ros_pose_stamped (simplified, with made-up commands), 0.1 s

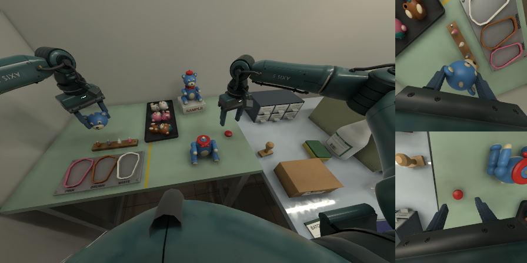R 500 -215 97, 1 0 -100, -25 97 0, 64. L 553 299 126, -1 0 -100, -72 69 1, 63. Base. Camera 110 -13 451, 70 -12 -71, -17 -99 0
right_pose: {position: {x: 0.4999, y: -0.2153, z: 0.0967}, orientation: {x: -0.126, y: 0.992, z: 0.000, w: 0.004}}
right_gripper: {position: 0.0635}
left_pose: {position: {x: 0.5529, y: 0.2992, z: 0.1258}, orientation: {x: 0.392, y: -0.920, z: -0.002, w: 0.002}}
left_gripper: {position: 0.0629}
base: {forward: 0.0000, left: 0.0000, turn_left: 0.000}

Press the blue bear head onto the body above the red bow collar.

right_pose: {position: {x: 0.5088, y: -0.2317, z: 0.0759}, orientation: {x: -0.112, y: 0.994, z: -0.002, w: 0.001}}
left_pose: {position: {x: 0.5326, y: 0.2380, z: 0.1327}, orientation: {x: 0.376, y: -0.926, z: -0.004, w: 0.003}}
left_gripper: {position: 0.0536}
base: {forward: 0.0001, left: 0.0000, turn_left: 0.000}
